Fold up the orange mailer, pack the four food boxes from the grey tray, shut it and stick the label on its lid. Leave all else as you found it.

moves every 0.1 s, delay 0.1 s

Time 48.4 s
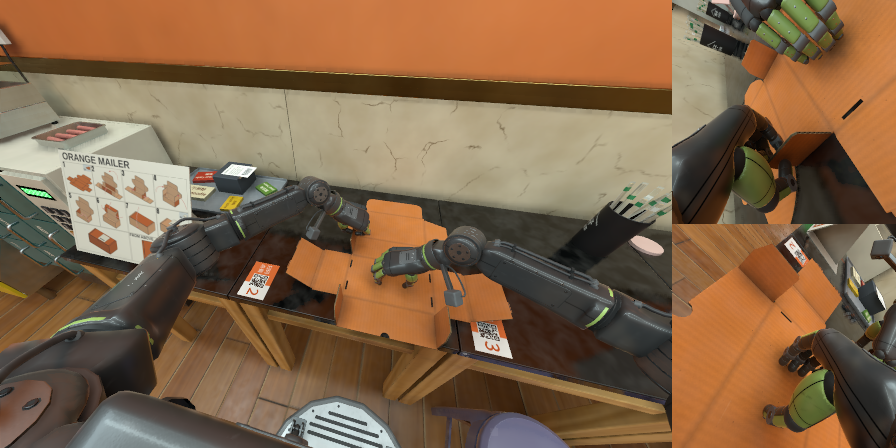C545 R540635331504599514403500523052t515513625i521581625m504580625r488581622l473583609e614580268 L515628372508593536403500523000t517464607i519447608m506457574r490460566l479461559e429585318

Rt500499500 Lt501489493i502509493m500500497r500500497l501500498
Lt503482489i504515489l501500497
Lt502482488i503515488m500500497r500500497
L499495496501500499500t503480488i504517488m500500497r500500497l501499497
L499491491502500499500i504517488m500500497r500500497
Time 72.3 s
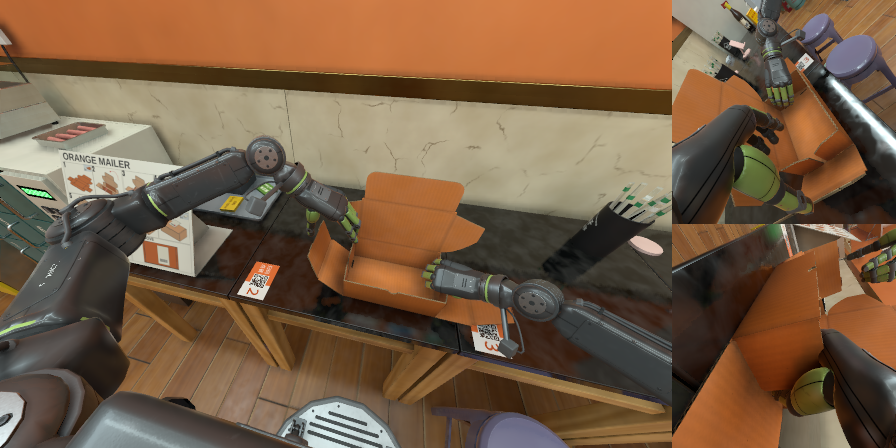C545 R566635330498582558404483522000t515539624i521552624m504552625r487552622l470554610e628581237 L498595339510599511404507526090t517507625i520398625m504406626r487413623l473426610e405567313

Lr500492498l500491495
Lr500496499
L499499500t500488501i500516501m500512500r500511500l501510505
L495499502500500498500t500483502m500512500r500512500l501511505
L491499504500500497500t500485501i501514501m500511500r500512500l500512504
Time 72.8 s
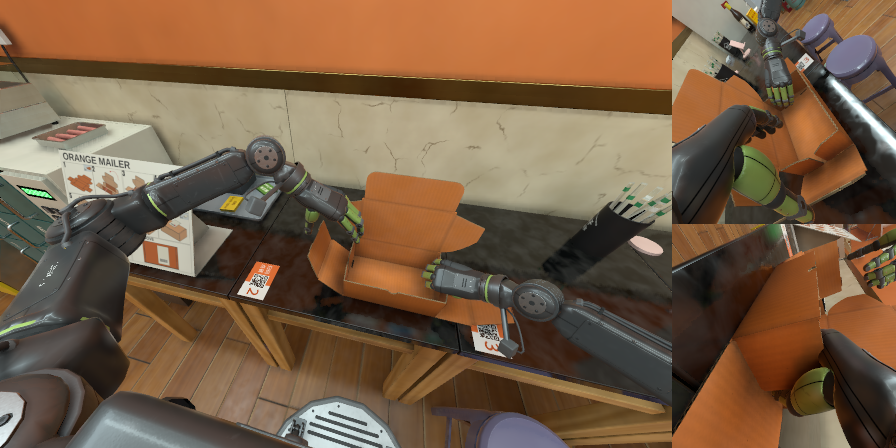C545 R566635330498582558404482522000t515539624i521552624m504552625r487552622l470554610e628581237 L497595339510599511404507526096t515510623i520398625m504396625r487396622l472401605e405567313

L488499505500500496500t500488500i501512500m500512500r500512500l500512501
L487499505500500495500t500489500i500513500m500512500r500512500l500512500
L486499506500499495500t500487500i500512500m500512500r500512500l500511500
L486500506500499496500t500489500i500512500m500512500r500512500l500512500
L486500506500499496500t500490500i500512500m500512500r500512500l500513500
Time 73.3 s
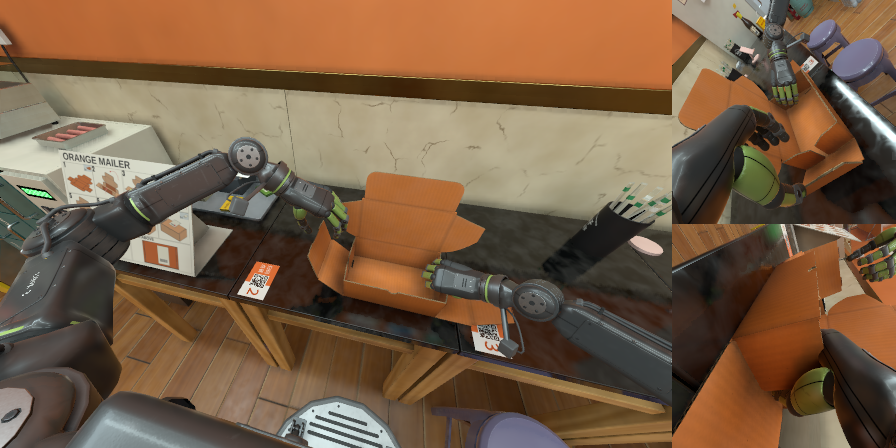C545 R566635330498582558404483522000t515539624i521552624m504552625r487552622l470554610e628581237 L491595342518598512404515525053t515488625i521422625m504417625r487417622l473422609e399568308

L486501506500499495500t500491500i500512500m500512500r500512500l500512500
L486501505500499495500t500490500i500511500m500513500r500512500l500505500
L486502505500498495500t500489500i500505500m500512500r500510500l500504500
L487504505500497494500t500493500i500504500m500506500r500506500
L488505505500497494500t500495500m500504500r500503500
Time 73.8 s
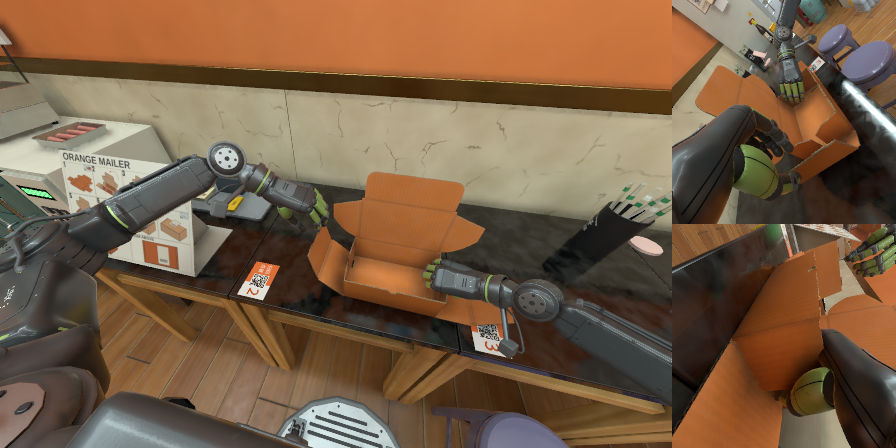C545 R566635331498582558404483522000t515539624i521552624m504552625r487552622l470554610e628581237 L484595345527596512406523523020t515473625i521438626m504436626r487436622l472436609e393570302

L489506504499497495500t500498499i500503499m500502499
L490507503500496495500t500493498i500504499m500503499r500501500
L491507503500495495500t500499500i500499500m500501500
L492508503500495495500i500499500
L494508502500495496500
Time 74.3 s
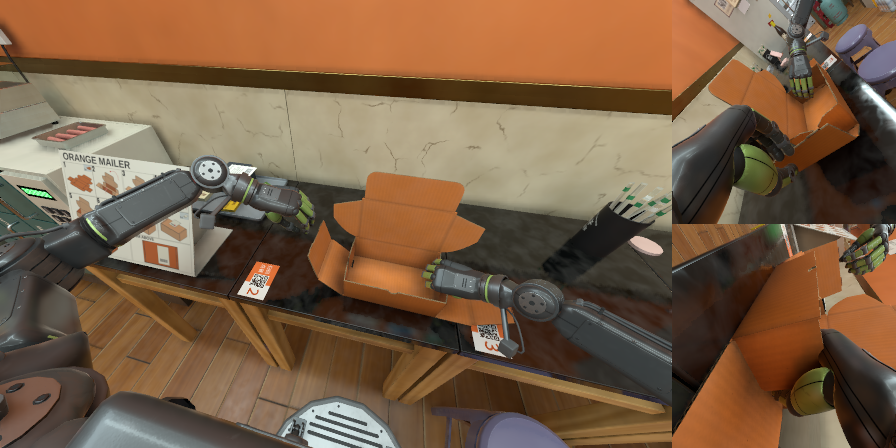C545 R566635331498582558404483522000t515539624i521552624m504552625r487552622l470554610e628581237 L478599347536592515407534516008t515465624i521442625m504441625r487439622l472438609e387572295

L495509501500495496500m500499500
L496510501500495496500
L497510500500494497500
L499510499500494497500
L500511499500494497500
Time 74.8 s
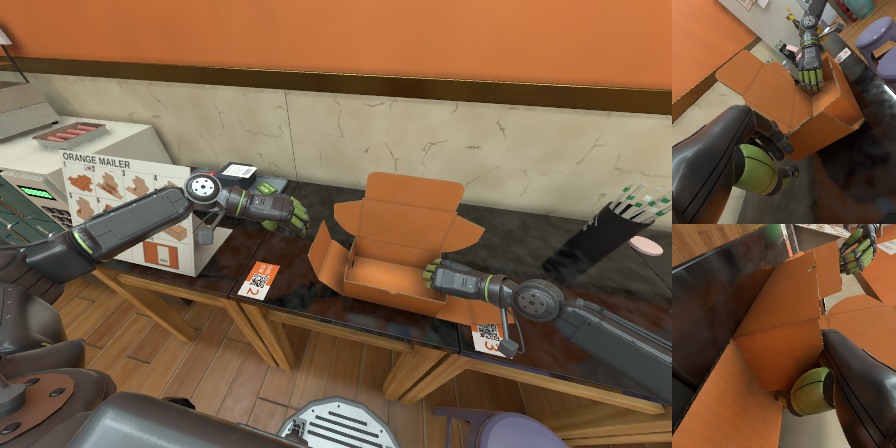C545 R566635331498582558404483522000t515539624i521552624m504552625r487552622l470553610e628581237 L475604348541589518409541507012t515467625i521440625m504440625r487439622l472438609e383572289

L502511500500494497500
L502511499500494498500
L502512499500494498500
L502510499500494498500
L501507499500496498500e497498496
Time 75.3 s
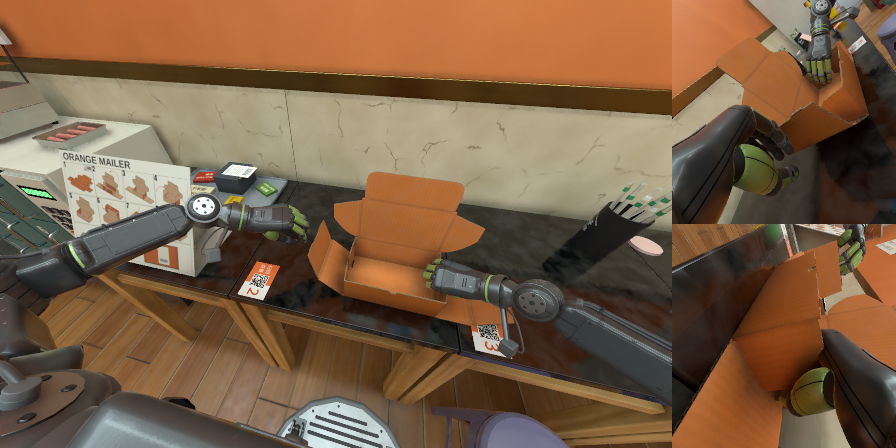C545 R566635331498582558404483522000t515539624i521552624m504552625r487552622l470553610e628581237 L476610348543587523411545496012t515467625i521440625m504439625r487439622l472438609e381573286

Re500500500 L501504499500498499500e498497499
hold
L501500500
hold
hold
L508508499499505497500
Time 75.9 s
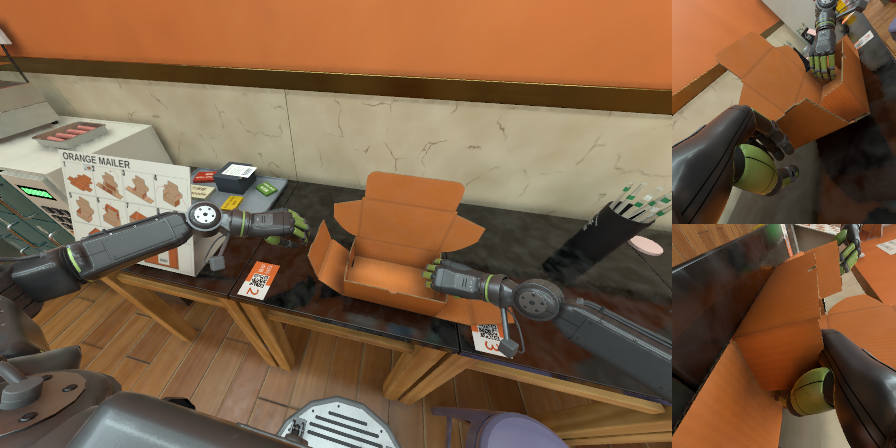C545 R566635331498582558404483522000t515539624i521552624m504552625r487552622l470553610e628580238 L476612347544586525412547493012t515467625i521440625m504439625r487439622l472438609e381572285

L515516498498510493500
L518519497497512491500
L517517497497513491500t500506500i500493501m500494500r500494500l500494500
L515509499496514493500t500517500i500482501m500483500r500487500l500484500
L513501501495515495500i500484500m500486500l500484500
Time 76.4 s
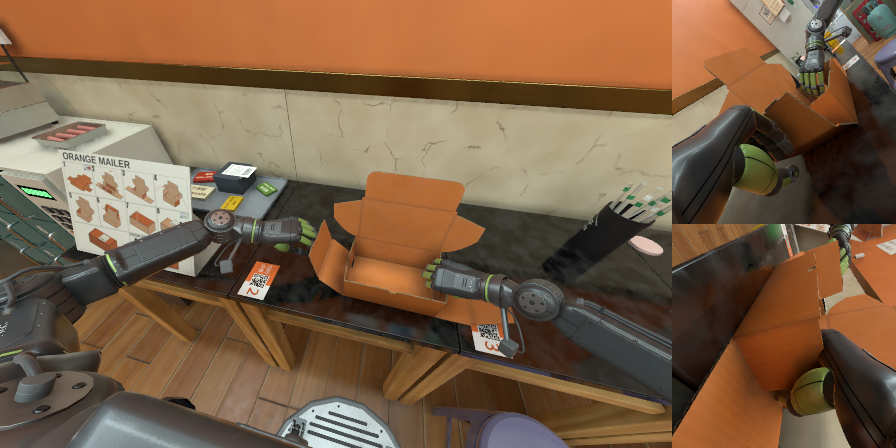C545 R566635331498582558404483522000t515539624i521552624m504552625r487552622l470553610e628580238 L483619346558581513418557506014t515468625i521439625m504438625r487438622l472436609e387584289

L513497502494516496500m500489500r500489500
L514496501493515497500
L517491499495510500500m500497500r500496500
L521487496497505503500e512494515
L523484494497503504500e509491513
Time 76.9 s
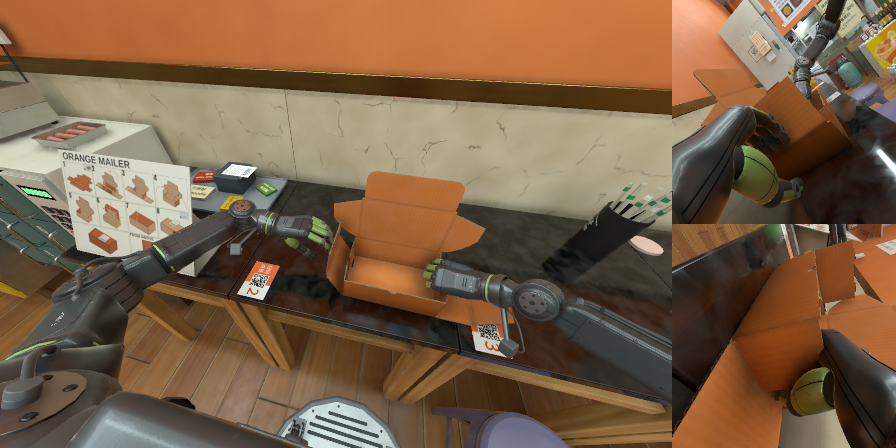C545 R566635330498582558404483522000t515539624i521552624m504552625r487552622l470553610e628580238 L490617345563577489426564520046t515484625i521423625m504423625r487423622l472421609e400590299

L524485494498502503500
L525490494499501503500
L526495494500500503500m500501500
L526497493501500503500i500499501
L526500493501500504500
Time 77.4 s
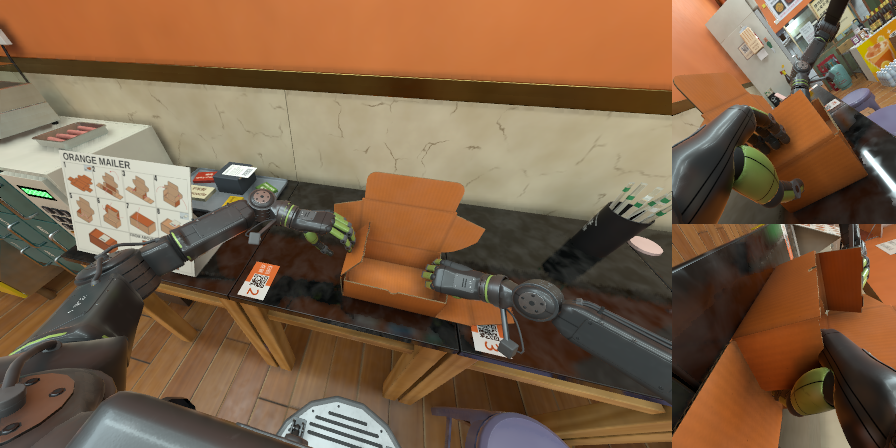C545 R566635330498582558404483522000t515539624i521552624m504552625r487552622l470553610e628580238 L503612342558580484423560521046t515484625i521424625m504422625r487422622l472421609e406588305

L526508493503500509500i500498501
L523517494504500512500i500499500e514491514
L514513496502500508500
L506506498501500503500i500501499m501499500
Lt500497500i500502500r500503500l500503500
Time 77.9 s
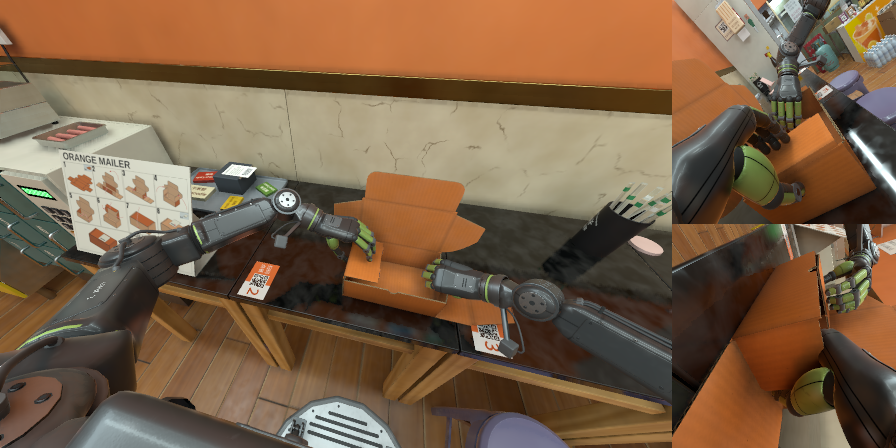C545 R566635331498582558404483522000t515539624i521552624m504552625r487552622l470553610e628580238 L514616339546588488415547523051t515488625i521422626m504423625r487422622l472421609e412585311

Lt500491499i500504499m500502500r500506500l500506500
L501504499501500500500i500504499
L498512501507497504500t501490499
L494521503515494508500
L495521502519494508500i500503500m500504499r500502500l500501500
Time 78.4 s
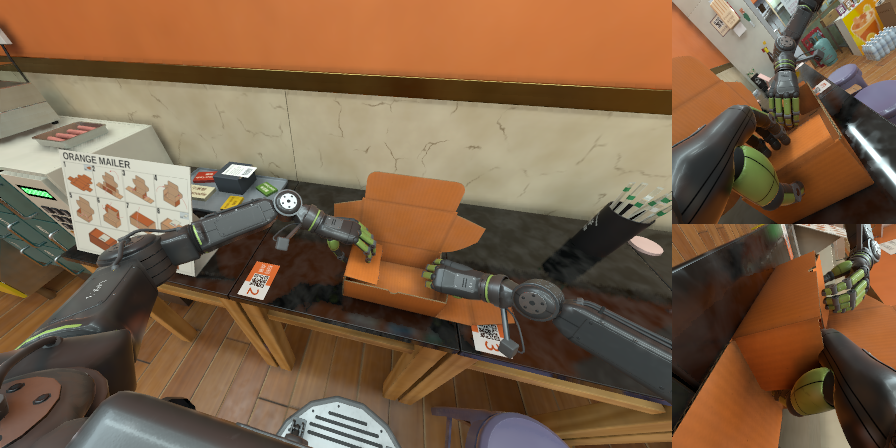C545 R566635331498582558404483522000t515539624i521552624m504552625r487552622l470553610e628580238 L513620339541591497412541524044t515484624i521425625m504424625r487428622l472426609e410584310

L498516501519494507500t500495500i500504500m500503500r500503500l500503500
L500512500519495506500
L501511500520496505500t500496500i500504500m500502500r500503500l500503500
L501510499520496503500t500496500i499505500m500503500r500503500l500503500
L501509499518497501500t500495500i499506500m500503500r500503500
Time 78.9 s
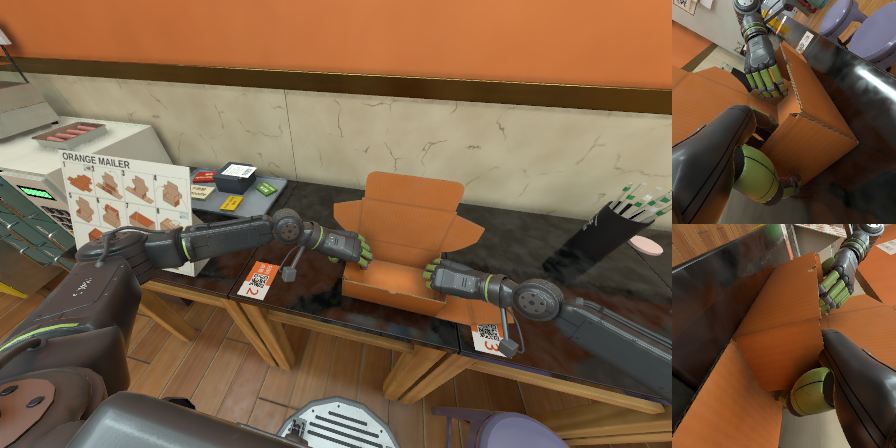C545 R566635331498582558404483522000t515539624i521552624m504552625r487552622l470553610e628580238 L512627341530591530406522526034t516477624i521428625m504428625r487431622l472429609e406581309

L500505500511498500500t500493499i500506500m500504500r500503500l501503500
L498502501505499500500t501492498i500507499m500504499r500503500l501503500
L497501502t501490498i500509499m500504500r500503500l500503500
L497500502501500500500t501490498i500510498m500504499r500503500l500503500
L497499502t501490498i500510498m500504499r500503499
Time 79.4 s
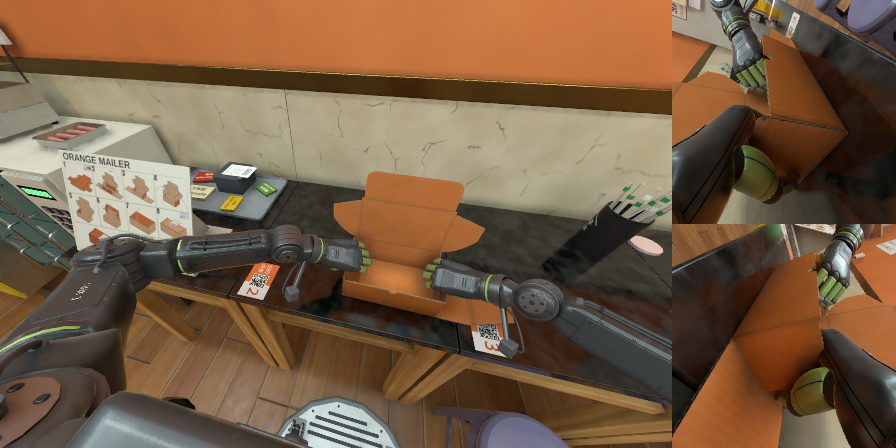C545 R566635331498582558404483522000t515539624i521552624m504552625r487552622l470553610e628580238 L512629341528584547405517526026t515473623i521431625m504432625r487435622l473434609e404583307

L496497502501499500500t501488497i500511497m500506498r500504498l500502500
L496496502t501488497i499512497r501505498l500502500
L496496503502500500500t502488497i499513497m500507499
L496496503t502488497i499513497
Lt502487496i499514496m500507498l500502500
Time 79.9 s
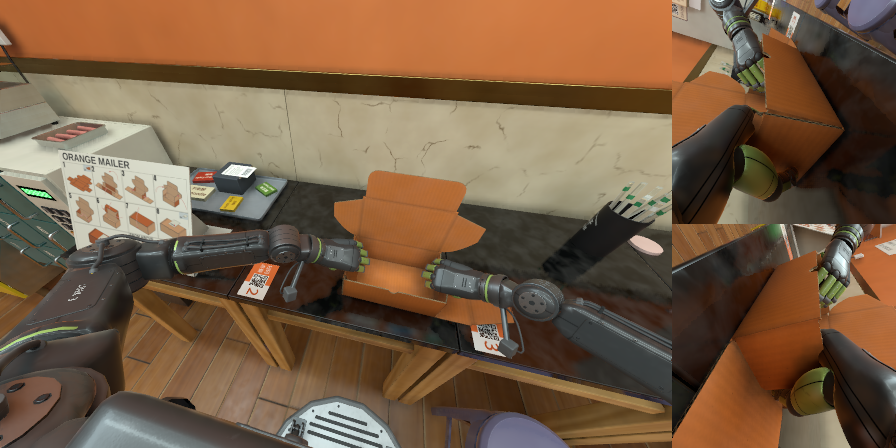C545 R566635331498582558404482522000t515539624i521552625m504552625r487552622l470553610e628580238 L510628341528583548405517526020t515469623i521433625m504434625r488435622l472437609e403583307

Lt502486496i499515496m501508497
Lt503485495i499515495m501509497r500505498
L497498502500499499500t503484495r500505498l501503499
Lt503483494i499515495m500509497
Lt504482494i500515495
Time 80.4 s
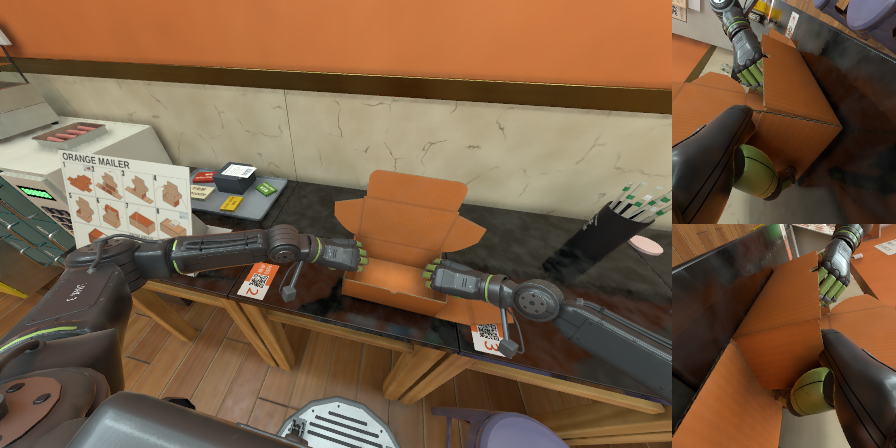C545 R566635331498581558404482522000t515539624i521552625m504552625r487552622l470553610e628580238 L510628341528583548405517526015t515467622i521437625m505436625r488437621l472437609e403582306

Lt504480493i500516495m500509497
hold
Lt504478492i498517494m500510496
L499497502t504477491i498517494m500510496r500505499l500503500
Lt505476490i498518493m500511495
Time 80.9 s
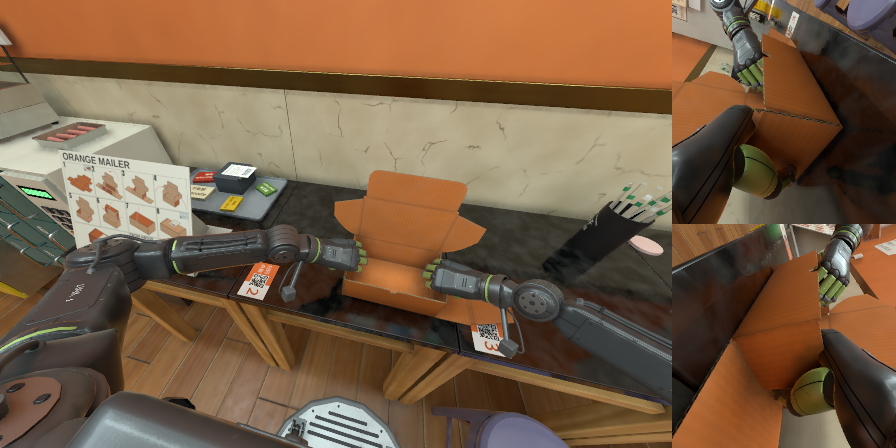C545 R566635331498582558404482522000t515539624i521552624m504552625r487552622l470553610e628580238 L510628341528583548405517526012t515465623i522439625m504438625r488437621l473438609e403582306

Lt505475489
Lt506474489i499518493r501505498l500504499
hold
Lt506472487i500519492m501511495r501506498l500505499
hold
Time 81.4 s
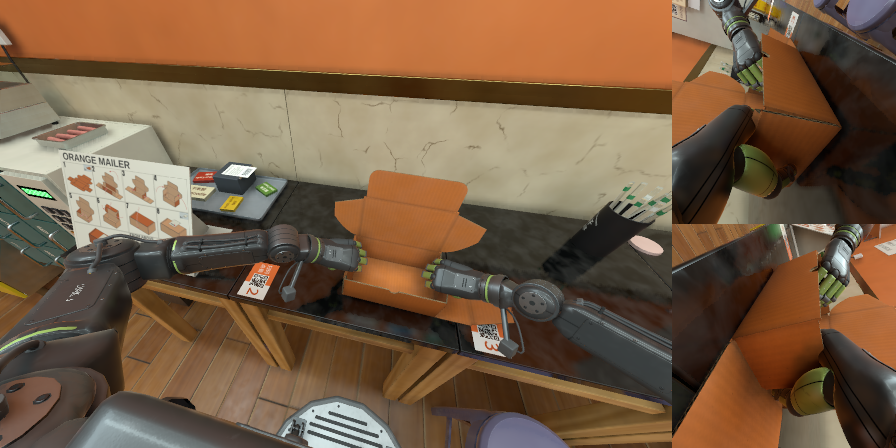C545 R566635331498581558404482522000t515539624i521552624m504552625r487552622l471553610e628580238 L510628341528583548405517526010t514465623i520440625m504439625r488438621l472438609e403582306

L500496502t507470486i500519492
L501496501
hold
hold
hold
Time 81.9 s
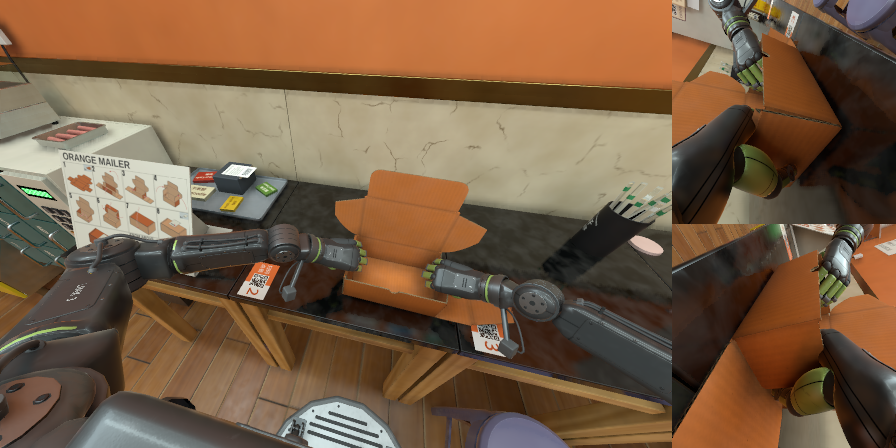C545 R566635331498581558404482522000t515539624i521552624m504552625r487552622l471553610e628580238 L510628342528583548405516526009t515465623i521441625m505440625r488439621l472438610e403582307

hold
hold
L500498501
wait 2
L500505501502499498500t507472488i499517493r500504499l500505499
L500510500504499498500t506479492i500513495m500508497r500503499
L500513499t506484494i500511496m499506497
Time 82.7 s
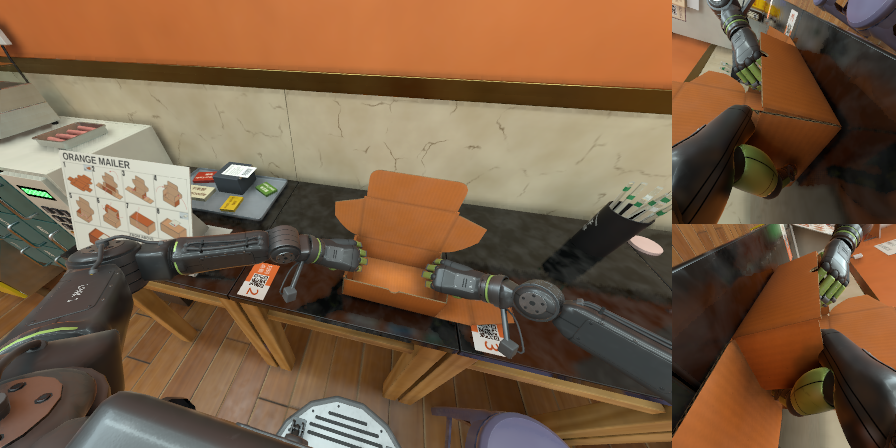C545 R566635331498581558404482522000t515539624i521552624m504552625r487552622l471553610e628580238 L510629342528582550405516526009t515465623i520441625m505440625r488439621l472439610e403583306

L500513499t506487496i500509497
L500517499t506489497i499507497m500504498r500502500
L499519499t502488497i499506498m500503499r500501500l501503500
Lt502489497i500504499
Lt502489497i500502499r500501500
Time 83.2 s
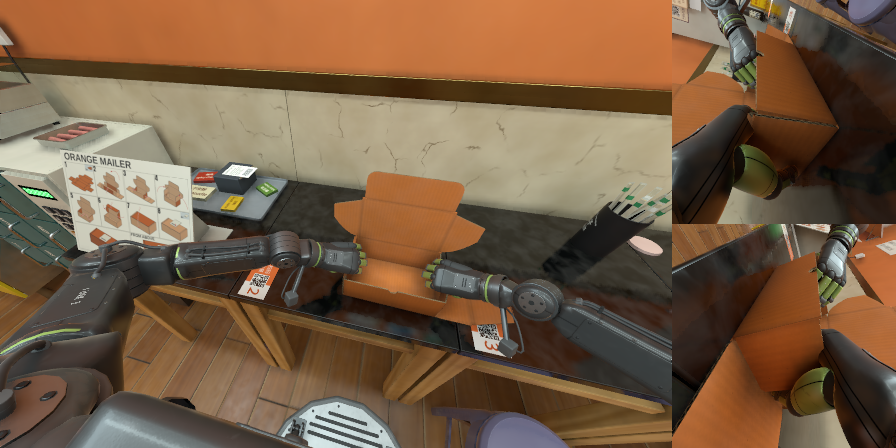C544 R567635331499582558404483522000t515539624i521552624m504552625r487552622l471553610e628581239 L511631342529581552405517526008t514467623i520445624m504443624r488441621l471441610e403585306

L499518500t503490497m500499500l501503499
Lt503491498
L499517500
Lt503491498
Li500500501
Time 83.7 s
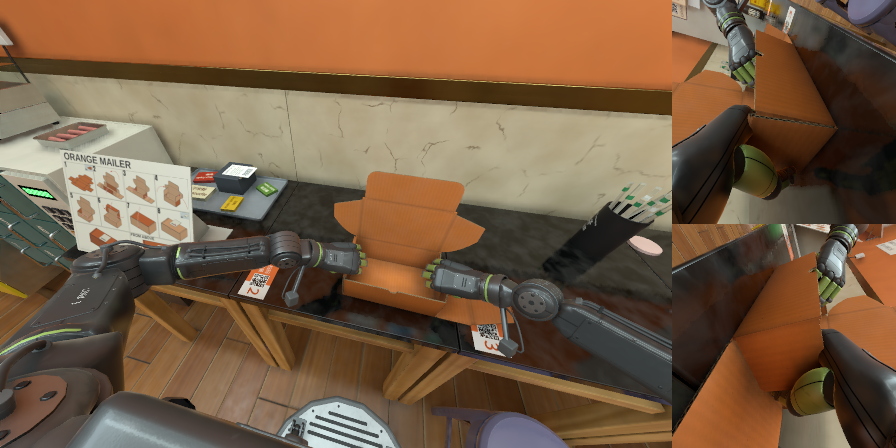C545 R567635331499582558404483522000t515539624i521552624m504552625r487552622l471553610e628581239 L511631342528581551405517525008t512467623i521446623m504442624r488442621l471441609e404585306

hold
Lt504491498
Lt504488497i500502499m500501500r500501500
L499516500t505476491i500508496m501504498r500502499
L499517500t507466484i499513494m501507497r500504499l502503499
Li499512494
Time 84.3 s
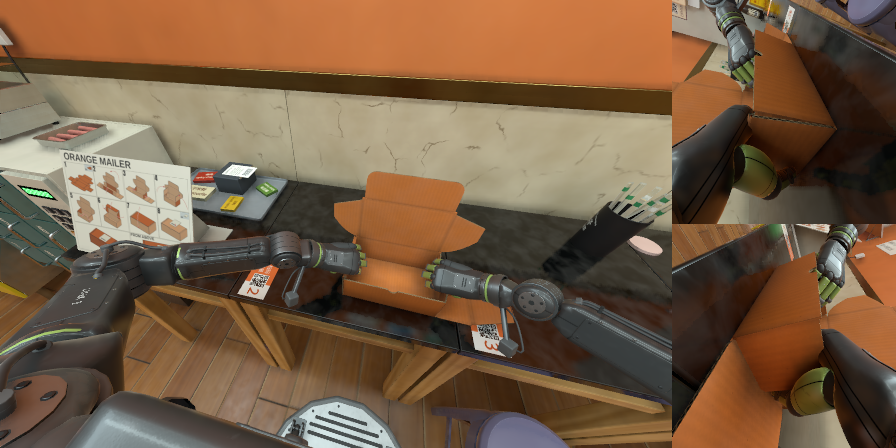C545 R566635331499582558404483522000t515539624i521552624m504552625r487552622l471553610e628581239 L511631342528581551405517525005t512467623i521448623m504445623r488443621l471441609e404585306

Lt507465483i499513494m500506498
Lr500503499
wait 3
Lt505474490i500510496m500504498l501502500
Lt502490498i500503499m500501500r500501500l500501500
Lt500501500i500499500m500499500r500499500l500499500
Lt500503500i500497500m500497500r500496500l500498500
Lt500504499i500494500m500494500r500495500l501497500
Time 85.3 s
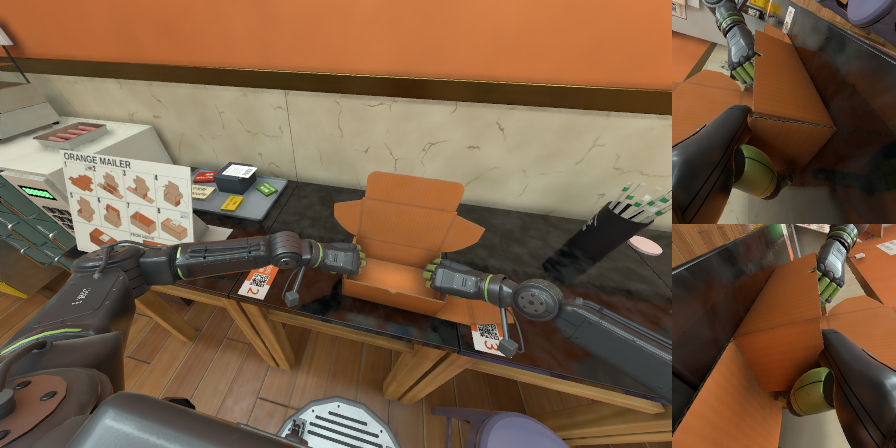C544 R567635331499582558404483522000t515539624i521552624m504552625r487552622l471553610e628581239 L511631342528582551405517525006t511468623i519448623m504446623r487444621l471441610e404585306

Lt503504500i501491501m500492501r500492500l500493500
Lt504503501i501491502m500493502l500493500
Lt504501501i501493502m500495502r500496501l501494500
Lt502499501m500497501
hold
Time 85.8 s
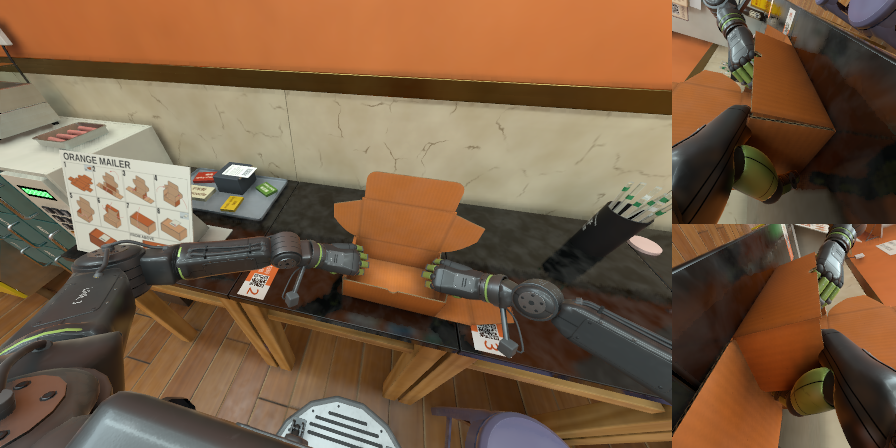C545 R566635331498582558404483522000t515539624i521552625m504552625r487552622l471553610e628580238 L511632342529582550405518525022t515473624i520436625m504436625r487435621l472433610e404585306

L497513501i501499500
L497505501t500499500
L497496501502500501500t500505500i500493500m500494500r500494500l500494500
L498492502498501502500t500516500i500482500m500484500r500485500l500486500
L499492501493502505500t500516500m500484500r501487500
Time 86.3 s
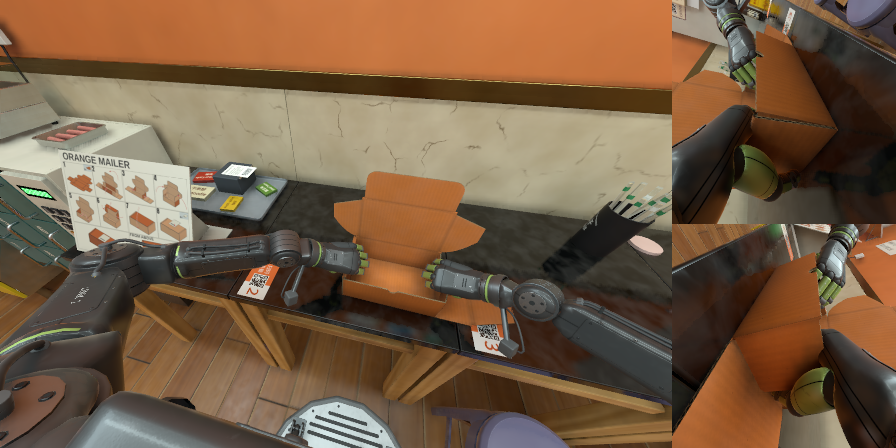C545 R566635331498582558404483522000t515539624i521552624m504552625r487552622l471553610e628580238 L510630342527583548405516525034t515477625i521428625m504429625r487429622l472426610e404583306

L501496499490502507500r500489500l500490499
L502499498488502507500i500497500l500495499e512487513
L503500498488501507500
L503500499488501507500
L503501498488501507500
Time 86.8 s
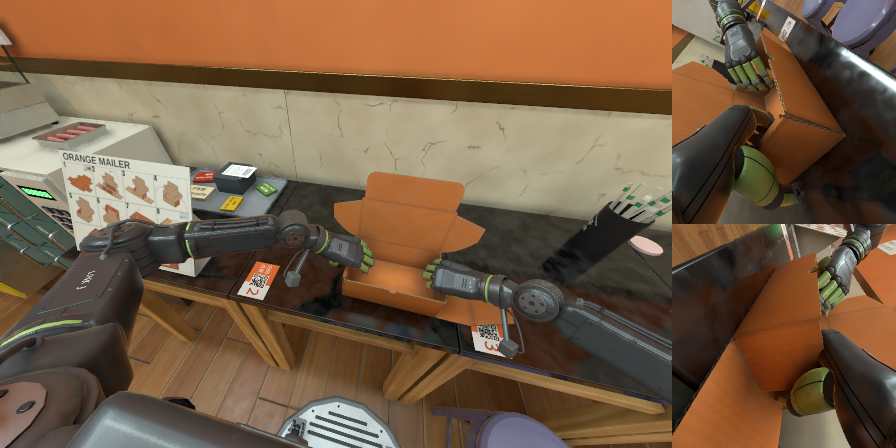C545 R566635330498582558404483522000t515539624i521552624m504552625r487552622l471553610e628580238 L511630340518593531404510526056t515489624i521418625m504418625r487418622l472416609e408578312

L503500499488501507500
L503501499488501508500
L504501499488501508500
L504501498488500507500
L503502499489500506500
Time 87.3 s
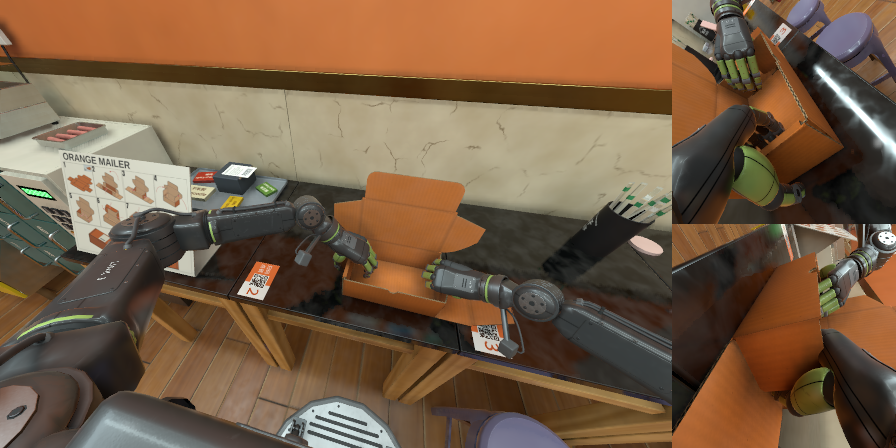C545 R566635330498582558404483522000t515539624i521552624m504552625r487552622l471553610e628580238 L512631338505600508404503526056t515489624i521418625m504418625r487418622l472416609e417577317

L504506499494500504500
L505510498498500502500
L503512498
L501509500
L500509500
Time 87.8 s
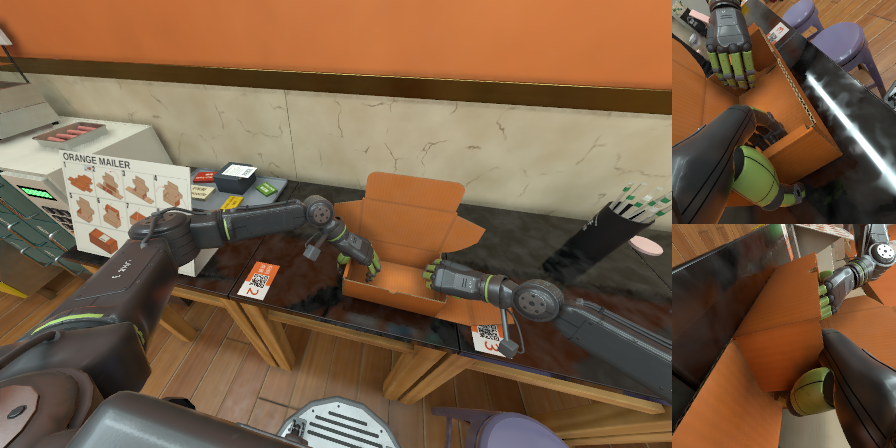C545 R566635331499582558404483522000t515539624i521552624m504552625r487552622l471553610e628580238 L514633338500600500403500526056t515489624i521418625m504418625r487418622l472416609e423578319

hold
Lt500499500m500499501
Lm500498501
Rt502514495i499494498m500496498r501497499l502497499
Rt501505498i500498499m500499499r500499500l501499500 Li499499500
Rt500499500i500501500m500501500r500501500l500501500 Lm499498501
Rt500497500i501503500m500503500r500503500l501502500 Lm499497501
Rt500495500i500505500m500505500r500503499l502501499 Li499498500
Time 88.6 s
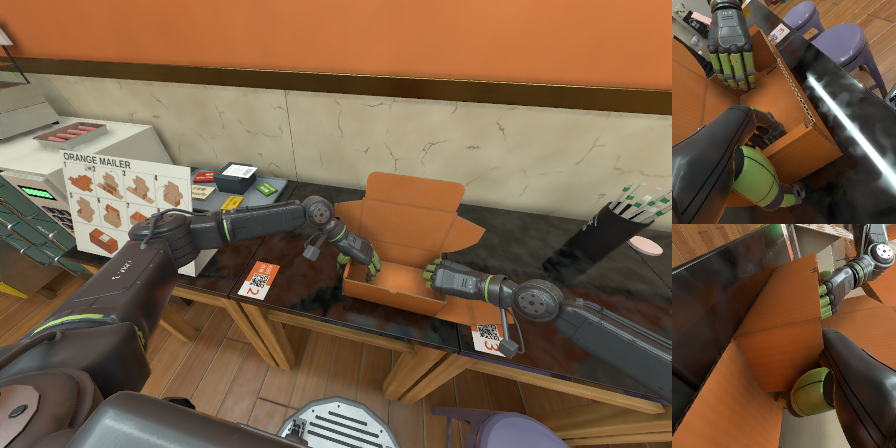C545 R567635331499582558404483522000t514538624i521552624m504552625r487552623l471554610e628580238 L514634338501600500403501526055t515489624i521418625m504419625r487418622l472416609e423579319

Rt501489501i500512501m500512500r500514500l501514499 Li499498501
Rt501488501i500514501m500510500r501511500l500510499 Lt500498500
Rt502487501i501514501r501508500l501506499 Lm499496501
Rt502486502i500505501l501503500 Li500498500
Rt503486502i500499500 Lm500497501
